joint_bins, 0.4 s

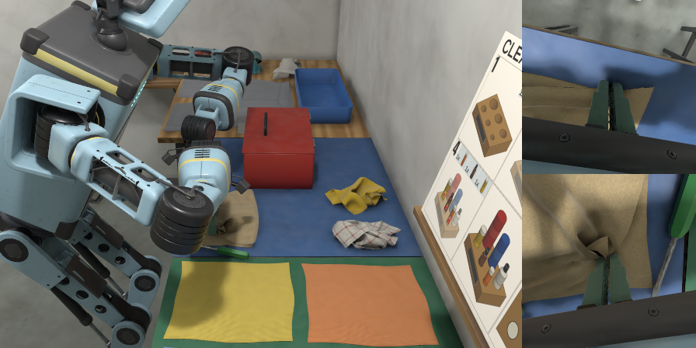R joints 101 40 -95 131 -111 87 -88, 347 -137 18, 2 0 -100, 2 -100 0, 5. L joints 114 13 -108 123 -104 76 -67, 304 13 15, -2 0 -100, 0 100 0, 4. Torso joints 384. Base. Camera 473 -1208 769, 0 87 -48, 100 0 0

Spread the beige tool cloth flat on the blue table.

128 128 128 128 128 128 128 0 128 128 128 128 128 128 128 0 128 128 128 128
